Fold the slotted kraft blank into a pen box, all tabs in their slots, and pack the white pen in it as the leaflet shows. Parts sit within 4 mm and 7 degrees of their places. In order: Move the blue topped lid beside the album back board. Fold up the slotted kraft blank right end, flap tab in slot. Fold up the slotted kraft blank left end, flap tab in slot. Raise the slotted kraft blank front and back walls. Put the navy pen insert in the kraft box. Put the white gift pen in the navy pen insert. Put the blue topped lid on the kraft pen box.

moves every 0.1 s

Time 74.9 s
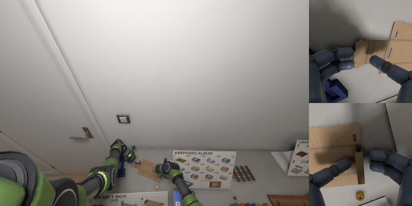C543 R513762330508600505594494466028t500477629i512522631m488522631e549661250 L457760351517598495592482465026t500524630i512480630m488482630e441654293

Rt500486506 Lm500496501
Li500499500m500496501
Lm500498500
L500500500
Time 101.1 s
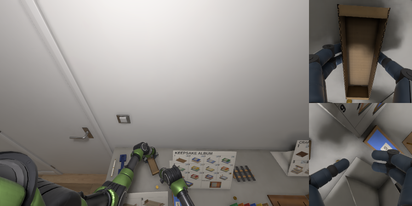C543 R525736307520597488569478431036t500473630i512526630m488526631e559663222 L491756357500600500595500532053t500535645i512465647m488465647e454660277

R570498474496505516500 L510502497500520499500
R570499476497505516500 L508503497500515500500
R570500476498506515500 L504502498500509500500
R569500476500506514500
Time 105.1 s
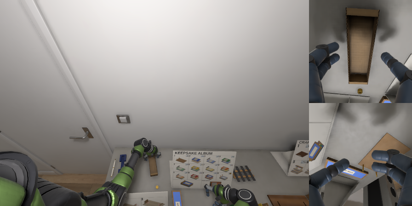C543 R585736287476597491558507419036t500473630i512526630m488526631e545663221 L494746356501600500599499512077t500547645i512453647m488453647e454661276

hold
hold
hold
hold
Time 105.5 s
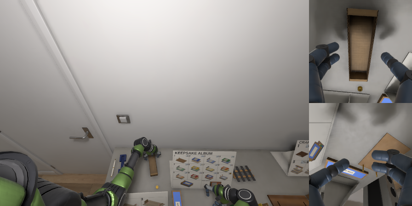C543 R585736287476597491558507419036t500473630i512526630m488526631e545663221 L494745356501600500599499512077t500547645i512453647m488453647e453661275

L485497497500511502500
L470495494500523503500
L460494492501531504500
L460495491502534503500
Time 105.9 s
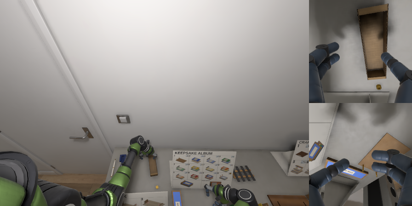C543 R585736287476597491558507419036t500473630i512526630m488526631e545663221 L484743354497600501599503486077t500547645i512453647m488453647e452661275

L463496491502535502500
L467497492503536502500
L472498493503536502500
L476500494503536501500
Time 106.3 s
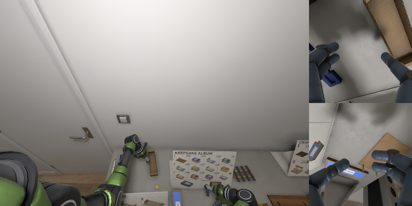C543 R585736287476597491558507419036t500473630i512526630m488526631e546663221 L473743351497600507584506446077t500547645i512453647m488453647e450661275

L479500495503536501500
L481501496503535501500
L484501496504535501500
L485502496503535501500
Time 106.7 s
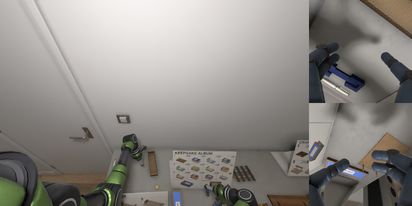C543 R585736287476597491558507419036t500473630i512526630m488526631e546663221 L466743350500599512554510416077t500547645i512453647m488453647e449661276

L487502496503536501500
L488502498502536501500
L489502499502536501500
L489502501502535502500
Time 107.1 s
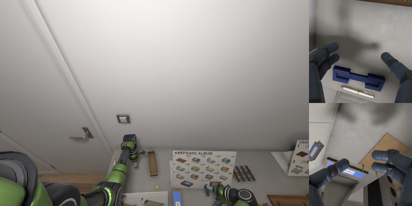C543 R585736287476597491558507419036t500473630i512526630m488526631e546663221 L462744350505599514513513402077t500547645i512453647m488453647e449660277

L488502501502535503500
L487501502501535503500
L487501504501536504500
L486500505501536505500
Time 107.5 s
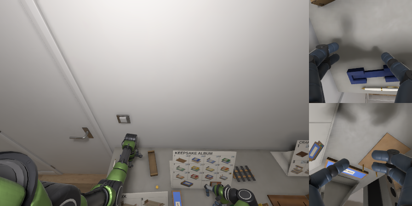C543 R585736287476597491558507419036t500473630i512526630m488526631e546663221 L458745351507599513471515406077t500547645i512453647m488453647e450660279

L484500507501535505500
L482500508500535506500
L480499510500535506500
L479499510499535507500
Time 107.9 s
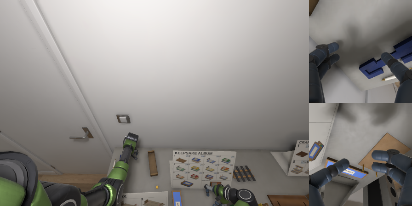C543 R585736287476597491558507419036t500473630i512526630m488526631e546663221 L451745354506599510433512426077t500547645i512453647m488453647e450659280

L476498511499535507500
L473499512498535507500
L470500512498535506500
L467501512498534505500
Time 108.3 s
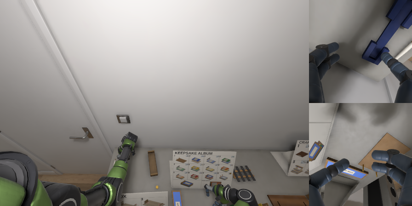C543 R585736287476597491558507419036t500473630i512526630m488526631e545663221 L442745359502600506408505460077t500547645i512453647m488453647e450659282

L466502511498532504500
L467503509498528504500
L477503505499518503500
L488501502500509502500
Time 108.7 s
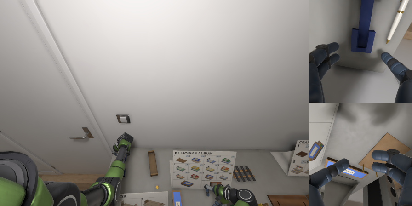C543 R585736287476597491558507419036t500473630i512526630m488526631e546663221 L432746362500600503401501489077t500547645i512453647m488453647e448659282

hold
hold
L501500499500500500500
hold
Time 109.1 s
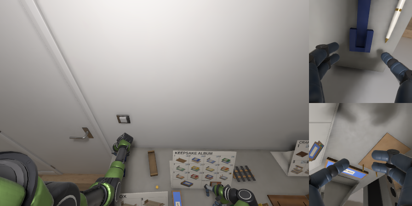C543 R585736287476597491558507419036t500473630i512526630m488526631e546663221 L432746362500600503400500491077t500547645i512453647m488453647e448659281

L500499499
hold
hold
L500509499t500494501i500505500m500504500
L500519499
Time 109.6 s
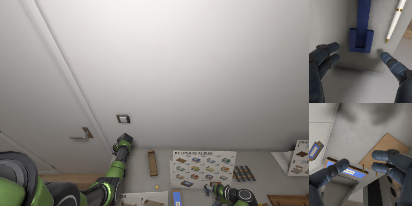C543 R585736287476597491558507419036t500473630i512526630m488526631e546663221 L432748362500600503400500491073t500545645i512455647m488455647e448659282

L500524499501499500500m500504500
L500523499i500504500m500504500
L500518499t500497500i500502500m500502500
L500514498t500492499i500506500m500505500
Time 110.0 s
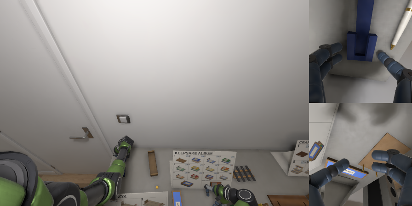C543 R585736287476597491558507419036t500473630i512526630m488526631e546663221 L432756362500600504401500490064t500540646i512459647m488458647e448657286

L500508499t500498500i500501500m500501500
Lt500502500m500501500
hold
hold
hold
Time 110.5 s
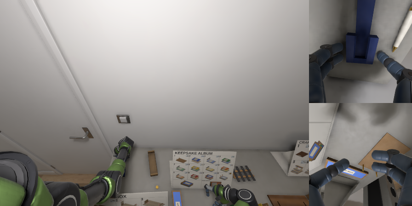C543 R585736287476597491558507419036t500473630i512526630m488526631e546663221 L432757362500600504401500490063t500540646i512460647m488460647e448657288

hold
Lt500491500i500508500m500508500
Lt500488500i500512500m500512500
Lt500488500i500512500m500512500
Lt500497499i500503499m500503499
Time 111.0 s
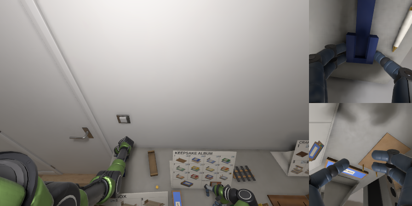C543 R585736287476597491558507419036t500473630i512526630m488526631e546663221 L432757362500600504401500490048t500533646i512468647m488468647e448657288

Lt500492497i500505498m500505498
Lt500486495i500509497m500509497
Lt500485496i500511498m500511498
Lt500485497i500513498m500513498
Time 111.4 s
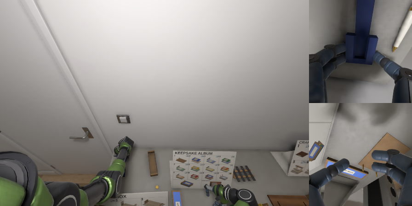C543 R585736287476597491558507419036t500473630i512526630m488526631e546663221 L432757362500600504401500490046t500531645i512468647m488468647e448657288

Lt500486497
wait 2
L500495499
L500491499
L502486499
L504483500500501500500
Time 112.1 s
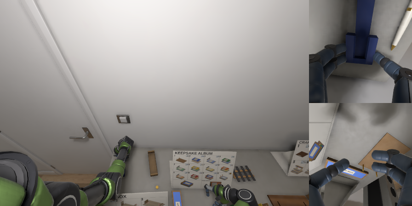C543 R585736287476597491558507419036t500473630i512526630m488526631e546663221 L432755362500600504401500490046t500531645i512468647m488468647e448658286

L513482502501502500500
L523482504501503501500
L538482506501503502500
L549482509502502503500
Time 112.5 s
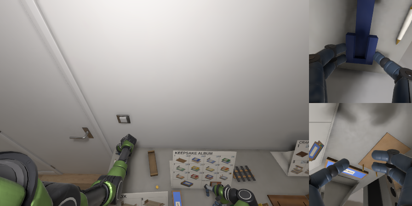C543 R585736287476597491558507419036t500473630i512526630m488526631e546663221 L439749363499600505400499492046t500531645i512468647m488468647e450658283

L557482511503501503500
L560483512504499503500
L557485512505497501500
L551487512505496499500
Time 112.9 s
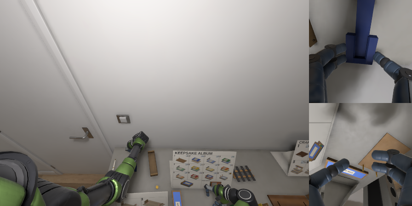C543 R585736287476597491558507419036t500473630i512526630m488526631e545663221 L459743368495599510400496492046t500531645i512468647m488468647e457657287

L543490510504494497500
L535491509503494496500
L523494506502495497500
hold
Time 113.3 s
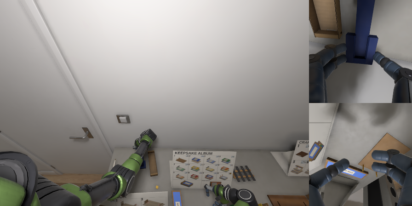C543 R585736287476597491558507419036t500473630i512526630m488526631e545663221 L472740371497599514401499485046t500531645i512468647m488468647e462654291

hold
L500499500500500499500
hold
hold
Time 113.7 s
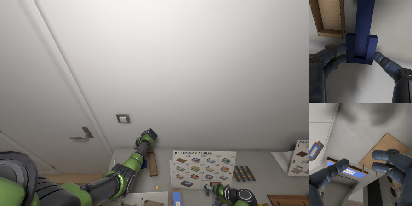C543 R585736287476597491558507419036t500473630i512526630m488526631e545663221 L473740372498599514401500484046t500531645i512468647m488468647e462654292

L514499497502500497500
L528499495504501494500
L539499493505501493500
L541498492506501492500
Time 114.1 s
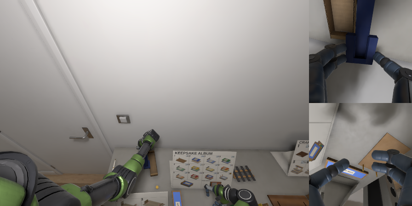C543 R585736287476597491558507419036t500473630i512526630m488526631e545663221 L481740371503598517401506485046t500531645i512468647m488468647e464654289

L541498492506501492500
L537499492505501492500
L525501494504500494500
L512503495502500496500
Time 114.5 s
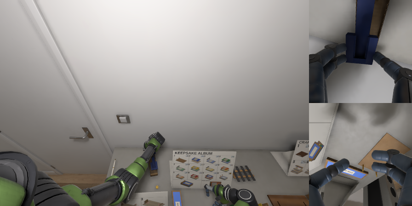C543 R584736287476597491558507419036t500473630i512526630m488526631e545663221 L494740369511597523402515486046t500531645i512468647m488468647e465655286

L500505496501500497500
L494505496
L491505496
L490504497
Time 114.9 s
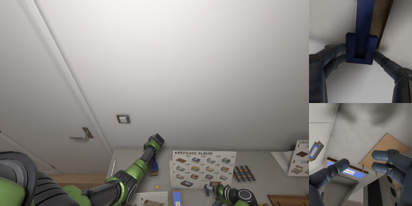C543 R585736287476597491558507419036t500473630i512526630m488526631e545663221 L493742368514596524402517487046t500531645i512468647m488468647e464656284

L491503497500500501500
L493503498500500504500
L497504498499499509500
L501506499498497513500
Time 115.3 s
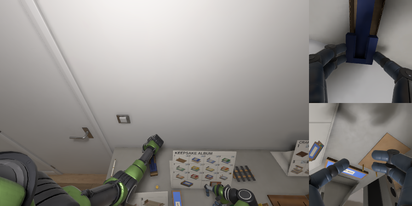C543 R585736287476597491558507419036t500473630i512526630m488526631e545663221 L491743367510597524402513486046t500531645i512468647m488468647e465656285

L503508499498497512500
L503510498499498509500
L501511497
R499499499 L501511495
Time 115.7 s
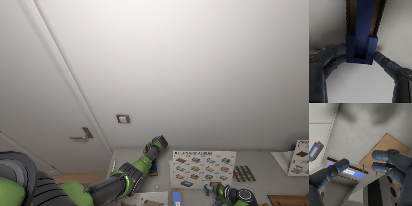C543 R584736287476597491558507419036t500473630i512526630m488526631e545663221 L491747367497597522401501483046t500531645i512468647m488468647e470652291

L500508494
L500505494
L500504495499500500500
L500504496498500500500
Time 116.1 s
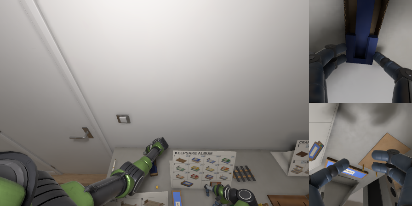C543 R585736287476597491558507419036t500473630i512526630m488526631e545663221 L492750365497597522401501483046t500531645i512468647m488468647e472651292

hold
hold
hold
hold
hold
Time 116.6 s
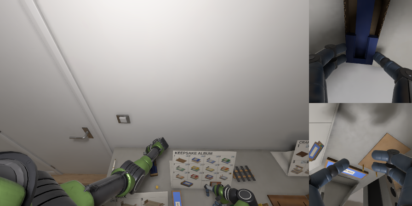C543 R584736287476597491558507419036t500473630i512526630m488526631e545663221 L492750365497598521401501483046t500531645i512468647m488468647e472650293

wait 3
L499499498t500493499i500507499m500506499
Lt500499500i500501500m500501500
Lt500501500i500498500m500498500
Lt500502500i500497500m500497500
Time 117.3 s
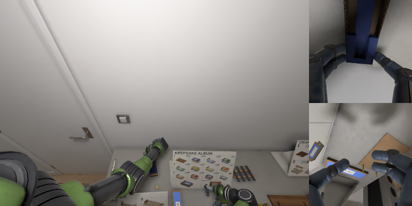C543 R584736287476597491558507419036t500473630i512526630m488526631e545663221 L492750364497598521401501483049t500533645i512467647m488467647e472651293

Lt500503500i500496500m500496500
Lt500508500i500493500m500493500
Lt500509500i500493500m500493500
hold
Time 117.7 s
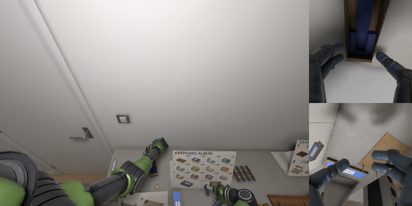C543 R584736287476597491558507419036t500473630i512526630m488526631e545663221 L492750364497598521401501483062t500540645i512460647m488460647e472651293

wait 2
Li500499500
hold
L500497499
L499491499
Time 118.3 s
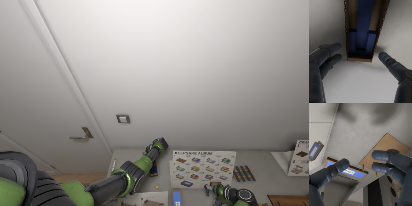C543 R584736287476597491558507419036t500473630i512526630m488526631e545663221 L492750364497598521401501483068t500543645i512458647m488458647e472651293

L499485499
L499480499
L499476499
L499472499
